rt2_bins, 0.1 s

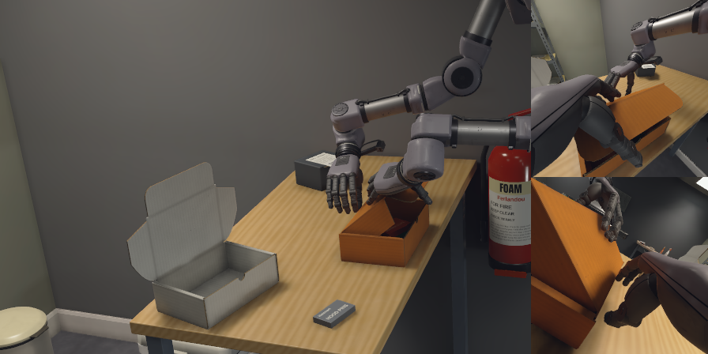R 433 -13 917, -12 38 -92, 12 92 37, 61, tips 15 9 125, 24 84 125, 5 85 125, -14 85 122, -36 85 109. L 307 91 992, -14 -56 -82, -90 41 -13, 96, tips 16 16 122, 26 -104 125, 5 -106 125, -16 -107 121, -40 -102 103. Base. Camera 173 1775 1665, 24 -91 -34, -97 -22 -11

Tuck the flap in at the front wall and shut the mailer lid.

0 128 128 128 128 128 128 93 128 128 128 128 128 128 128 128 128 128 128 128 128 128 128 130 128 125 127 126 128 14 128 127 129 128 128 128 128 128 128 128 128 128 128 128 128 128 128 128
